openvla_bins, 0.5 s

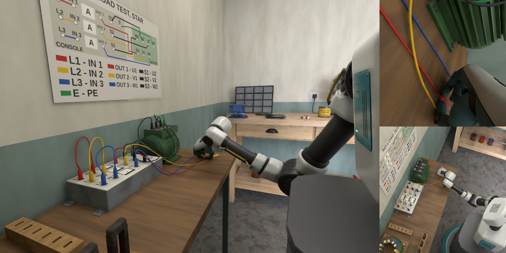R 74 155 907, 25 77 58, -87 -8 48, 1, tips 17 34 106, 18 58 107, 6 43 74, -10 40 66, -22 39 59. Base. Camera 306, -2 -99 -17

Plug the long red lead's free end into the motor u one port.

126 112 125 126 129 130 0 129 139 122 130 119 123 128 128 124 128 128 124 129 129 125 128 128 128
